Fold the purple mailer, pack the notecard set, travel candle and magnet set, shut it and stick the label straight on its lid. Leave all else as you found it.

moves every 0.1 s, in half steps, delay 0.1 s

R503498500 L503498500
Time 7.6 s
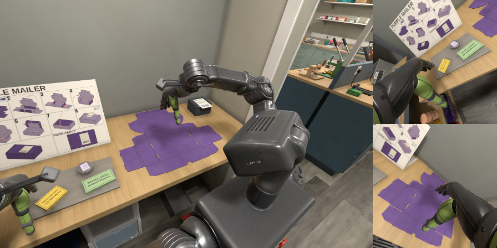C535 R493590391500600500444500583096t515488623i521606624m504606625r487607622l472604602e576563402 L414612307500600501556500417096t515512623i521394624m504394625r487393622l472396602e444618237

R503496500 L501494502
R501490502e497490500 L501488502e500490500
R501480502e497478500 L503478500e502480499
R501470502e499470498 L503470500e503472498
R503460500e499464498 L503460500e500464500
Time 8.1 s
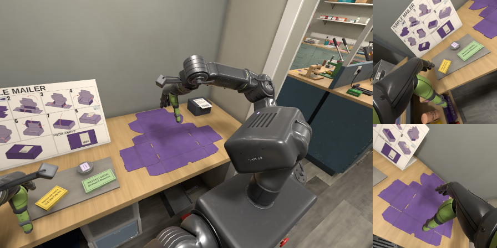C535 R493587391500600500444500583096t515488623i521606624m504606625r487607622l472604602e575561402 L414609307500600501556500417096t515512623i521394624m504394625r487393622l472396602e443616237

R503452500e498458497 L501452502e497458502
R503448500e496454495 L501448502e498454504
R503452500e498456497 L503450500e498456501
R501456502e497458500 L503454500e500458500
R501456502e497458500 L503456500e500458500
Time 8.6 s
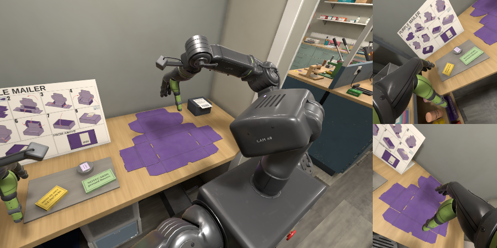C535 R493574391500600500444500583096t515488623i521606624m504606625r487607622l472604602e575549401 L414597307500600501556501417096t515512623i521394624m504394625r487393622l472396602e443604237

R503456500e499456498 L501454502e500458500
R503458500e499458498 L501458502e502460499
R503458500e499460498 L503458500e502460499
R503460500e497460500 L503458500e502462499
R503458500e497458500 L503456500e500460500
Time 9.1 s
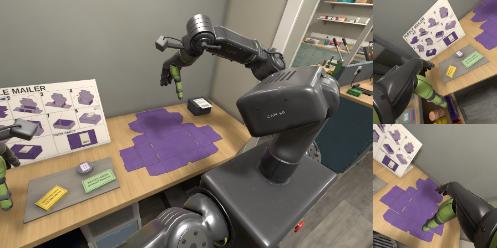C535 R493563391500600500444500583096t515488623i521606624m504606625r487607622l472604602e575538401 L414585307500600501556500417096t515512623i521394624m504394625r487393622l472396602e443593237

R503456500e499456498 L503454500e502458499
R503458500e499458498 L503458500e503458498
R503456500e497458500 L503458500e502460499
R503456500e497458500 L503456500e502460499
R503454500e498456497 L503452500e500456500
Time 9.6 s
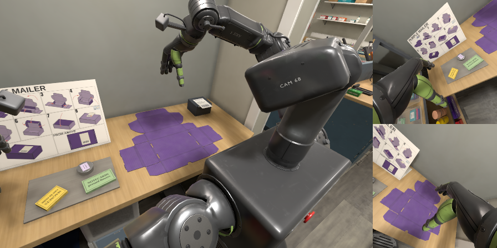C535 R493551391500600500444500583096t515488623i521606624m504606625r487607622l472604602e575527402 L414574308500600501556500417096t515512623i521394624m504394625r487393622l472396602e443581237

R503460500e499460498 L503458500e502462499
R504460499e497460500 L504458499e500462500
R504458499e497458500 L504456499e502460499
R503456500e497458500 L503456500e502460499
R503456500e498458497 L503456500e502458499
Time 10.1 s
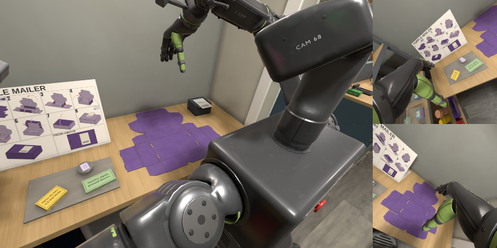C535 R493540391500600500444500583096t515488623i521606624m504606625r487607622l472604602e575515402 L414562308500600501556500417096t515512623i521394624m504394625r487393622l472396602e443570237

R504460499e499460498 L503458498e502462499
R504466499e498462501 L503466498e502466496
R504474499e498468504 L504474499e505470494
R504484499e497480502 L503484500e504482495
hold
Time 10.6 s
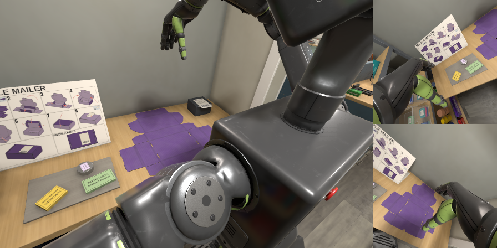C535 R493532391500600500444500583096t515488623i521606624m504606625r487607622l472604602e576505402 L414554308500600500556500417096t515512623i521394624m504394625r487393622l472396602e444560237

hold
hold
R503494498 L504494499
hold
B498499499
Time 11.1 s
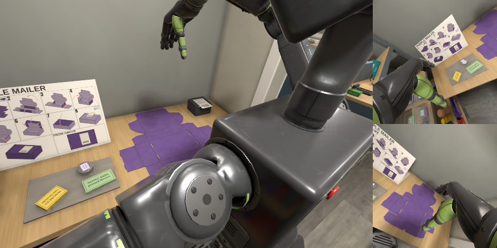C535 R493531391500600500444500583096t515488623i521606624m504606625r487607622l472604602e576504402 L414554307500600501556500417096t515512623i521394624m504394625r487393622l472396602e444559237

B491494493
B479487483
B467480474
B457475468
B451471464
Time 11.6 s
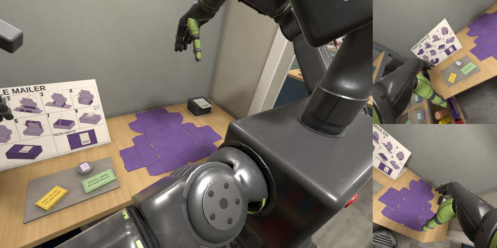C535 R508532390500600500449501586096t515488623i521606624m504606625r487607622l472604602e589504397 L425554311501600500551500414096t515512623i521394624m504394625r487393622l472396602e449559238

B451471463
B455474465
B465480472
B476486481
B488493491
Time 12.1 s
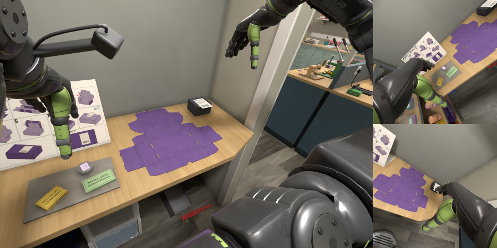C535 R545531382499600500460500592096t515488623i521606624m504606625r487607622l472604602e624504379 L452553313500600501540501408096t515512623i521394624m504394625r487393622l472396602e466559239

hold
hold
hold
hold
hold
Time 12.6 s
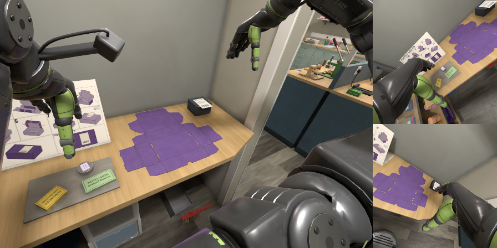C535 R545532382500600500461501592096t515488623i521606624m504606625r487607622l472604602e628504377 L452554315501600500539500408096t515512623i521394624m504394625r487393622l472396602e468559239

hold
hold
hold
hold
hold
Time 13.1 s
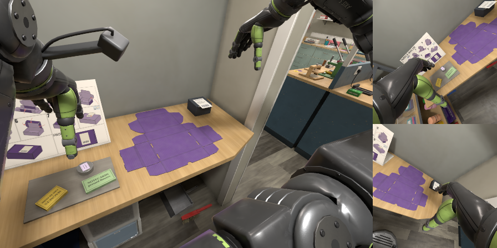C535 R546531382500600500461500592096t515488623i521606624m504606625r487607622l472604602e629504377 L453554314500600501539500408096t515512623i521394624m504394625r487393622l472396602e468559239

E489512
E471532
E456549
E457547
hold
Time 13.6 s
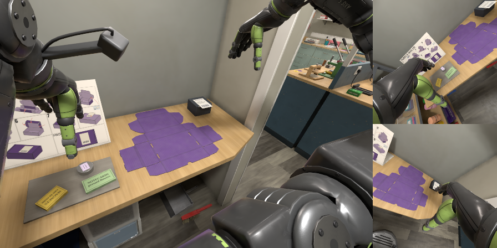C535 R546531382500600500461500592096t515488623i521606624m504606625r487607622l472604602e629504377 L453554314500600501539500408096t515512623i521394624m504394625r487393622l472396602e468559239

hold
hold
hold
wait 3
Lt504498501i500498499
Lt531479502i501490496m500493499r500498499
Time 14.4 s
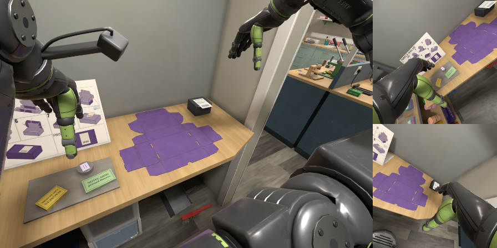C535 R546531382500600500461500592096t515488623i521606624m504606625r487607622l472604602e629504377 L453554314500600501539500408096t515512623i521394624m504394625r487393622l472396602e468559239

Lt555449491i503474485m500482496r499488496l498496498
Lt554422471i505467477m500469489r497480491l494491493
Lt520412454i505472477m500463480r496468480l490485487
Lt489433461i503483483m500476485r496476482l490485485
Li501493492m501488490r498486488
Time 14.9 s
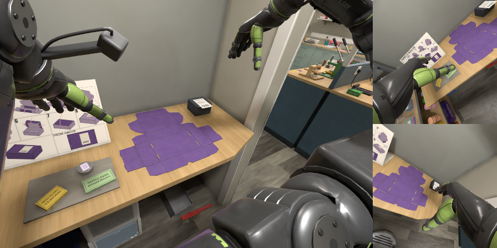C535 R546531382500600500461500592096t515488623i521606624m504606625r487607622l472604602e629504377 L453554315500600501539500408057t580435598i525365606m504361615r485371612l467389598e468559239

Lt485486492i500496495m501494494r499494494l497494493
Lt491494498
Rt504502501i500502499
Rt531521502i501510496m500507499r500502499 Li501497496r500500499
Rt555551491i503526485m500518496r499512496l498504498 Lt499499499r500499499l499498497
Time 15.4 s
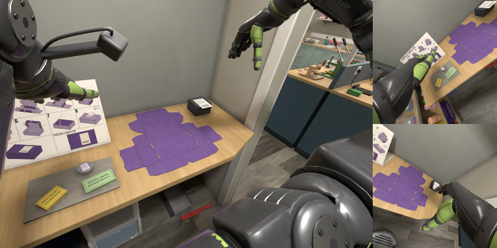C535 R546531382500600500461500592096t516488623i521606624m504606625r487607622l472604602e629504377 L453554315500600501539500408029t557397576i526359601m505347602r482355598l461380589e468559239

Rt554578471i505533477m500531489r497520491l494509493 Lr500500499
Rt520588454i505528477m500537480r496532480l490515487
Rt489567460i503517483m501524485r496524482l490515485
Rt480537477i501507492m501511491r498514488
Rt486515491i500504495m500506494r499506494l497506493
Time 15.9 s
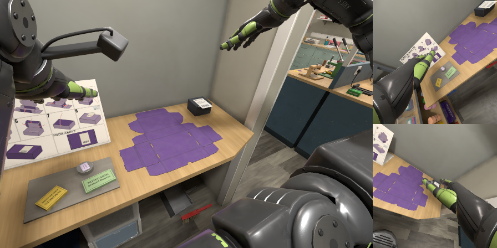C535 R546531382500600500461500592041t573588584i526640602m504648608r484639604l463616593e629504377 L453554315500600501539500408028t556396575i527359601m505347602r483355597l460380589e468559239

Rt494506496
Rt495503499m500503497
Rt496502500i501503496 L501500498500498500500
Rl499502497 L498504496501496498500
L492508493501494498500
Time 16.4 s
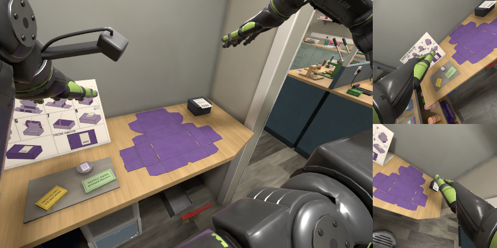C535 R546531382500600500461500592028t557604574i526641601m504653602r483645598l461620589e629504377 L453554314500600501540500408028t556396575i527359601m505347602r482355597l460380589e468559239

L486512492500492496500
Rt501500500 L482518492500490496500e503516499
L478524489501486494500e504524498
L477530488502484492500e507524492
Rt499500500 L476538490501484491500e507524492
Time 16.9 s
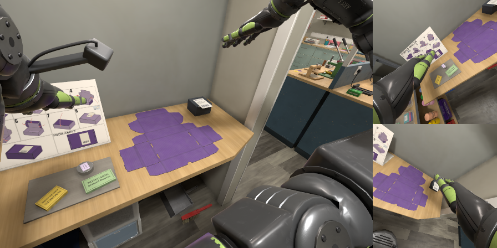C535 R546531382500600500461500592028t557604574i527641601m504653602r483645598l460620589e629504377 L448559313505600501548499412028t556396575i527359601m505347602r482355597l460380589e469563238

L473544491499484490500e505534499
L474550494502482489500e506538501
L474558496501482487500e508542502
Rt499501500 L477566500499482486500e508546507
Rt501500500 L482570508501484487500e507546511
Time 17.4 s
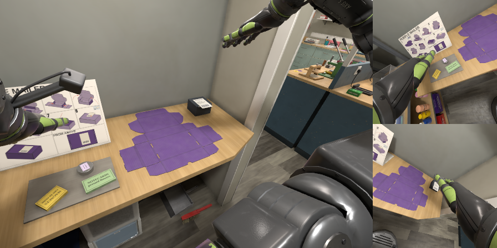C535 R546531382500600500461500592028t556604574i527641601m504653602r483645598l460620589e629504377 L440572311516599503561493421028t556396575i527359601m505347602r482355597l460380589e471572237

Rt501500500 L486576515499486486500e507550516
L490578524499488486500e505550524
Rt499500500 L497580536498490487500e505552531
L506584545498492487500e505552538
Rt499500500 L514580555498494487500e506550545
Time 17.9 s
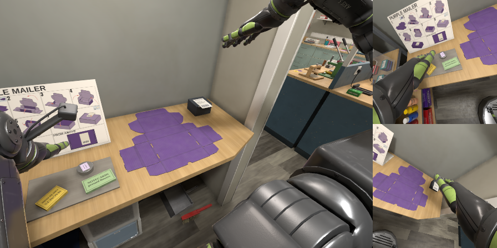C535 R546531382500600500461500592028t557604574i527641601m504653602r483645598l460620589e629504377 L436594317529596505569483429028t556396575i527359601m505347602r482355597l460380589e473585243

L522576564497496489500e504548551
L529570573495500492500e504544556
L535564579497504493500e504538560
L541554585498506496500e502530564
L546546588496508500500e502526567
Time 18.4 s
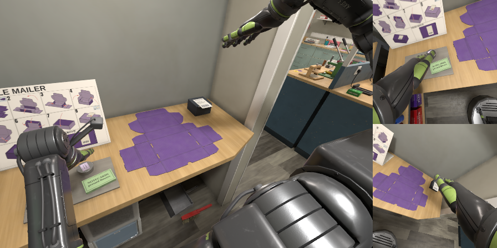C535 R546531382500600500461500592028t555604574i527641601m504653602r483645598l460620589e629504377 L442615335538592502568473431028t556396575i527359601m505347602r482355597l460380589e474597257

L548536587496510502500
L553528587498510503500
L552520584497510505500e503508565
L551512579498512508500e502500564
L548506575498512511500e504498560
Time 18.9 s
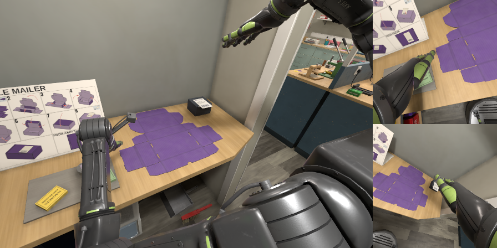C535 R546531382500600500461500592028t555604574i527641600m504653602r483645598l460620588e629504377 L455625358537593494562471427028t556396575i527359601m505347602r482355597l460380589e474602276

R504498498 L546502567500510512500e504496556
L543498560500510512500e504494551
L538494553500510512500e502492548
L534492545500510512500e503490541
L530492539501508510500e504490537
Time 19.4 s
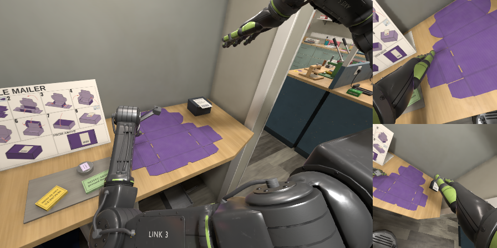C535 R546531382500600500461500592028t555604574i527641600m504653602r483645598l460621588e629504377 L466626376527596489556475421028t556396575i527359601m505347602r482355597l460380589e475600291

L524490530502506508500e502490529
L519494523500504507500e503494523
L512494514500502504500e502494515
L508494507
Rl500502497
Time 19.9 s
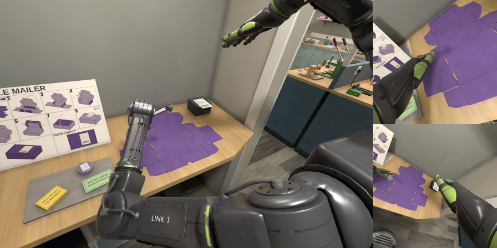C535 R546531382500600500461500592028t555604574i527641600m504653602r483645598l460621588e629504377 L471625384519597488554479418028t556396575i527359601m505347602r482355597l460380589e476598298

L504498498
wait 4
L504496498
hold
L504496498
hold
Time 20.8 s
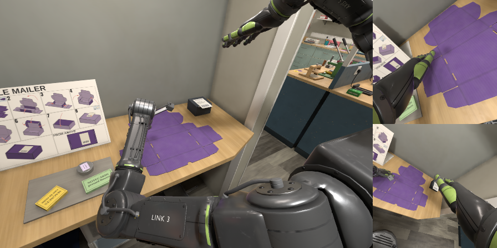C535 R546531382500600500461500592028t555604574i527641600m504653602r483645598l461621588e629504377 L472625384519597488554479418028t556396575i527359601m505347602r482355597l460380589e476598298

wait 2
R504498498499500502500
R499502495495500504500
R490508489490500508500
R481514484484500511500
R474520478476500516500e494516510
R467522469469502521500e496518511
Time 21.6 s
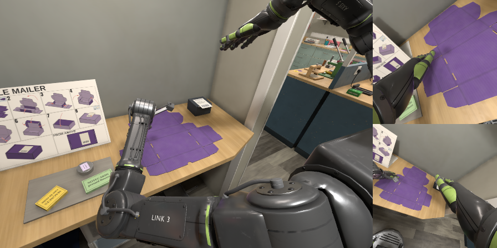C535 R543533380494600493461505592028t555604574i527641600m504653602r483645598l461621588e628506378 L472625384519597488554479418028t556396575i527359601m505347602r482355597l460380589e476598298

R462522461462504524500e494524518
R457520456454504526500e492530521
R453516449443508529500e493536524
R449510444435512531500e492542525
R449500442426516531500e494546526
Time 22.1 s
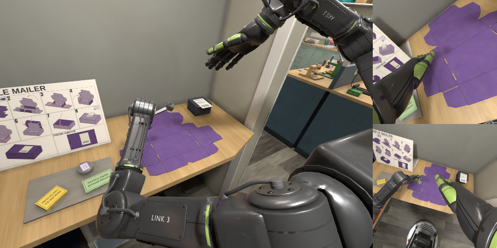C535 R530539368472585456460531586028t556604574i527641600m505653602r483645598l461621588e627512383 L472625384519597488554479418028t556396575i527359601m505347602r482355597l460380589e476598298

R450488443417520530500e494550526
R452472451408526527500e495556527
R454460464398528523500e494560526
R457452482391530519500e495562525
R461446503384534515500e497568524
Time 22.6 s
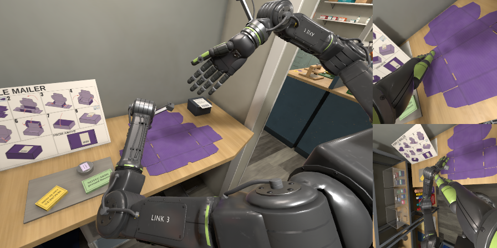C535 R514532353443520421460578548028t556604574i527641600m505653602r483645598l461621588e625526390 L472625384519597488554479418028t556396575i527359601m505347602r482355597l460380589e476598298

R465444528376536510500e497572521
R469452556369534506500e496578519
R476466583365532501500
R481486610359532498500
R487514627358532497500
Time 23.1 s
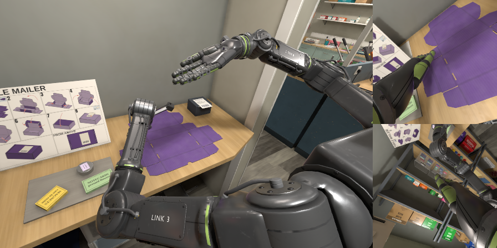C535 R504516366424442471455579458028t556604574i527641600m505653602r483645598l461621588e625544395 L472625384519597488554479418028t556396575i527359601m505347602r482355597l460380589e476598298

R496546637356532496500
R503580639356532496500
R513612635356532496500
R523640623359534498500e508580491
R531664604362538497500l499502497e510576487
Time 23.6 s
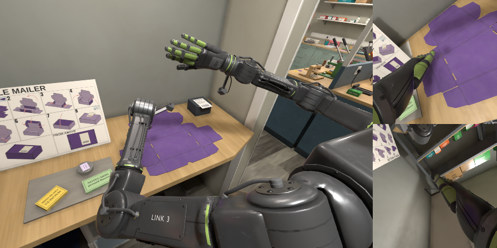C535 R502533406428475565436486424028t556604574i527641600m505653602r483645598l461621587e627565395 L472625384519597488554479418028t556396575i527359601m505347602r482355597l460380589e476598298

R542682578367540498500e509574485
R549674562378544498500e507564483
R556630563403550496500e499544486
R560592563422550491500e490526489
R562582553431548487500e487518490 L503496499
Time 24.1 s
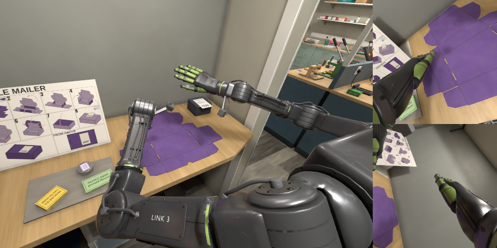C535 R514580429458561567421439506028t556604574i527641600m505653602r483645598l460621588e629583392 L472625384519597488554479418028t556396575i527359601m505347602r482355597l460380589e476598298

R569588541437542481500e489518491
R575592530444538476500e494520490
R576590517450532475500e496518491
R572580501452526476500e495516492
R564570489455522478500e495514492
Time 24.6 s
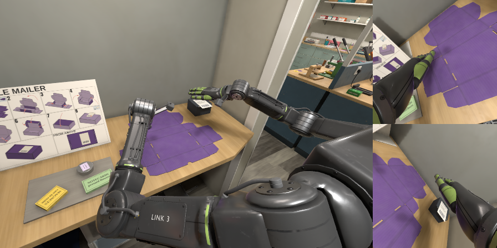C535 R534607438491595529427474563028t556604574i527642600m505653602r483645598l460621588e628588389 L472625384519597488554479418028t556396575i527359601m505347602r482355597l460380589e476598298

R554558483460518481500e495512492
R546544481465514484500e494508494
R540536480470510487500e496508495
R530526481477506491500i500501499
R524520484483504493500
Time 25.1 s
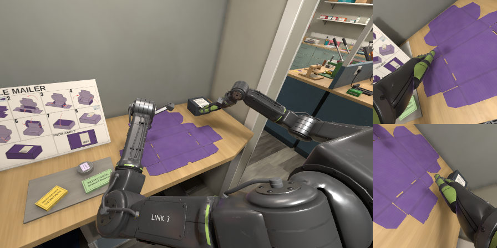C535 R549622433509599493437511577028t556604574i527642600m505653602r483645598l460621588e628592387 L472625384519597488554479418028t556396575i527359601m505347602r482355597l460380589e476598298

R515510490489504496500i500502497
R509502496i500501498
R504498498498500499500
Ri500501499
Ri500501499
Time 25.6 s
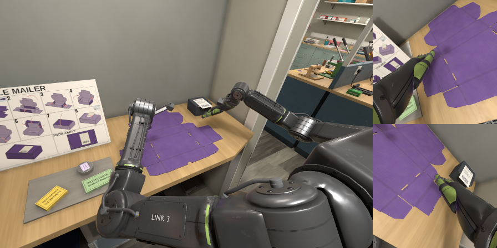C535 R552626430513598483439521577028t556604574i527641601m505653602r483645598l460621587e628593387 L472625384519597488554479418028t556396575i527359601m505347602r482355597l460380589e476598298

Rl500502497
Ri500501498
hold
R505496499i500502497
R507496497i500501499
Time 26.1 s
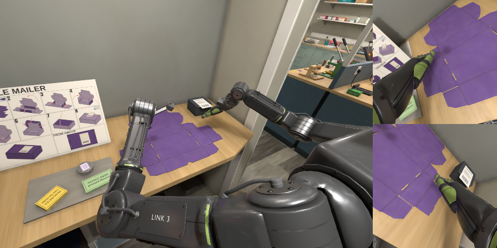C535 R552626430513598483439521577028t556604574i526640601m505653602r483645598l460621588e628592387 L472625384519597488554479418028t556396575i527359601m505347602r482355597l460380589e476598298

Ri500501499
Ri500501499
Ri500501498
R502502504i500502497 L500502500
R501526517 L486528508
R500552535 L471554518
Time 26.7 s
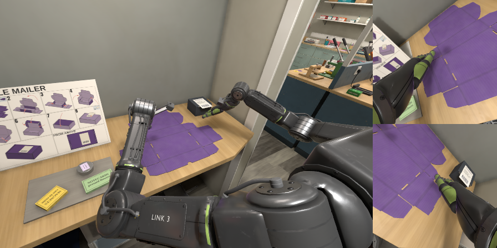C535 R552626430513598483439521577028t556604574i526640601m505653602r483645598l460621588e628593387 L471625384519597488554479418028t556396575i527359601m505347602r482355597l460380589e476598298

R501568545 L463566522
R502562543 L464560521
R504536525 L479536511501500503500
R505510508 L495510501
hold
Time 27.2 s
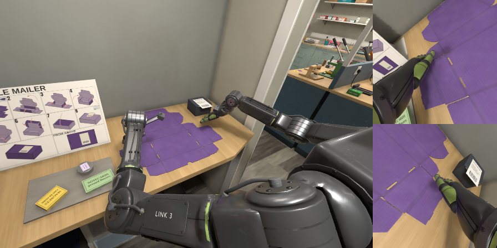C535 R552640440513598483439522576028t556604574i526640601m505653602r483645598l460621588e624594386 L463640389519597487554478418028t556396575i527359601m505346602r482355597l460380589e479600301

R504496498
hold
hold
R500498500 L502496501
L502496501
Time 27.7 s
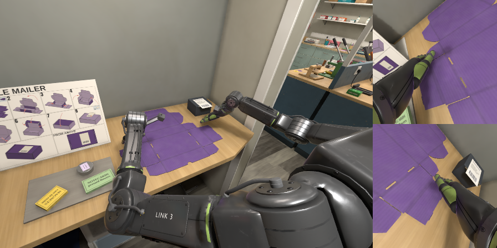C535 R552641440513598483439521577028t556604574i526640601m505653602r483645598l460621587e624594385 L463640389518597487554479418028t556396575i527359601m505346602r482355597l460380589e479600300

hold
hold
hold
R501510498 L501510498
R498522499 L498522496
R498528496 L497526493
